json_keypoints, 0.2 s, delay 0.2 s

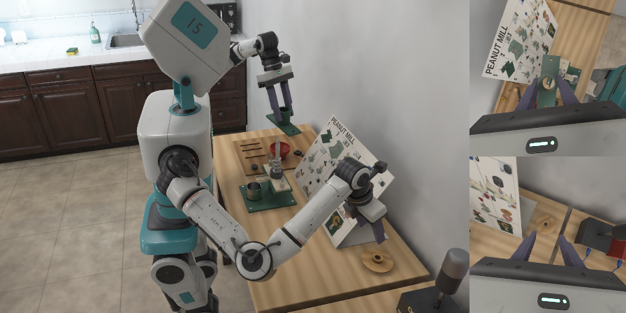R 573 -333 181, 39 15 -91, 36 -93 0, 60. L 406 116 317, 21 -31 -93, -82 -57 0, 47. Base. Camera 171 -1033 924, 4 83 -56, 100 -7 -3
{"right": {"points": [525.6, -351.8, 289.9, 558.2, -295.8, 181.2, 587.1, -370.8, 181.0]}, "left": {"points": [380.6, 152.9, 428.4, 378.6, 97.0, 317.0, 433.7, 135.3, 317.1]}, "base": [0.0, 0.0, 0.000]}

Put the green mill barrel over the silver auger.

{"right": {"points": [525.6, -352.1, 289.5, 558.2, -295.9, 180.9, 587.1, -371.0, 180.5]}, "left": {"points": [362.5, 100.3, 428.7, 354.4, 47.5, 317.6, 406.5, 69.9, 317.6]}}
